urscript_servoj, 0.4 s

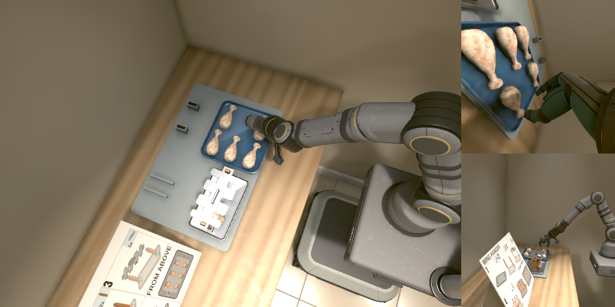R joints 11 23 9 118 79 -26 -100, 524 -101 79, 1 -50 -87, 100 -3 4, 23, tips 13 15 104, 13 64 105, 5 37 62. Torso joints 576. Base. Camera 381 303 964, 20 -30 -93, -93 -37 -8
servoj([0.1912, 0.4032, 0.1589, 2.0603, 1.3848, -0.4519, -1.7493])
rq_move(182)
set_thumb([0.013, 0.015, 0.104])
set_index([0.013, 0.064, 0.105])
set_middle([0.005, 0.037, 0.062])
set_torso([0.576])
set_base([0.000, 0.000, 0.0000])

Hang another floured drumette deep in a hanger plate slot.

servoj([0.2343, 0.4769, 0.1292, 2.0428, 1.1983, -0.4100, -1.6863])
rq_move(183)
set_middle([0.005, 0.037, 0.063])
